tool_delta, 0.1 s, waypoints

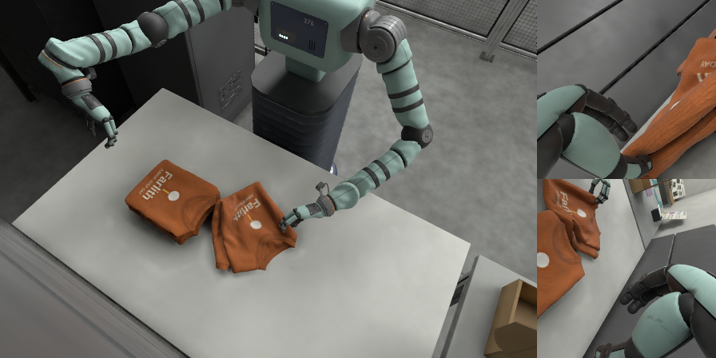R -410 732 578, -18 91 -37, 86 -3 -51, 46, tips 13 10 104, 18 69 105, 3 69 105. L 71 986 453, -62 71 -33, 62 71 34, 26, tips 13 -20 104, 18 -58 105, 3 -59 105. Base. Camera 1028, 2 85 53, 100 -2 0

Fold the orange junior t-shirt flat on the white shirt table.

R500499500500500500499t500499500i500500500m500500500 L500499499500500500493t500496500i500503500m500504500 B500499500
